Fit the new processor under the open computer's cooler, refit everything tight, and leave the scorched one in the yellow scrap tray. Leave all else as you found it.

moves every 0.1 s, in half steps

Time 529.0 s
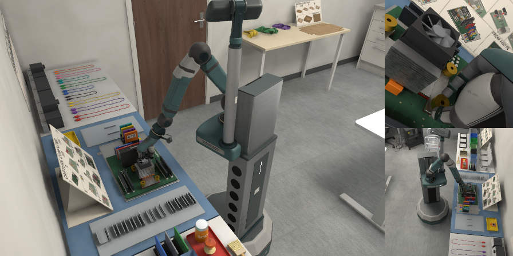C534 R444749544500600500407500463009t515530625i515564626m506545565e510620575

hold
R500500500
hold
hold
hold
R500500500
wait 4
Rt500504499i500497499
Rt500499500i500501500
Rt500498500i500502500
Rt500496500i500504500
Rt500495500i500505500m500500502
Ri500503500m500501504
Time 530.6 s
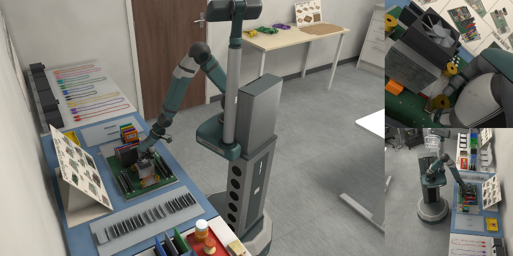C534 R444749544500600500407500463015t515526625i515568626m506545565e510620575

Rt500499500i500501500m500499506
Ri500499500m500498505
R496502511500502500500m500498504
R488506526500506500500m500499503
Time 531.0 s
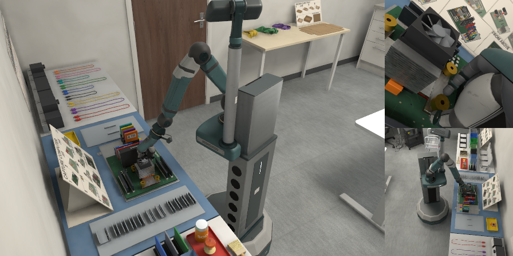C534 R443749545500600500407500463016t515525625i515569626m507543571e510620575

R488508527500506500500m500500502
R494506515500504500500m500501502
hold
hold
